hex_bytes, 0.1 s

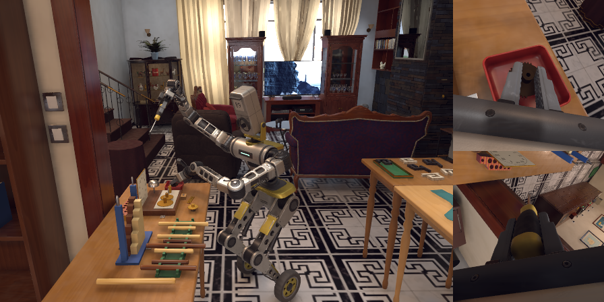R -368 318 1789, -29 64 -71, 49 -54 -68, 29. L -320 729 1803, -70 57 43, 52 0 86, 18. Base. Camera 1553, -1 29 96, 100 2 0

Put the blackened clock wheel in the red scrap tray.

800800800800800800D38800800800800800800B0C800800800
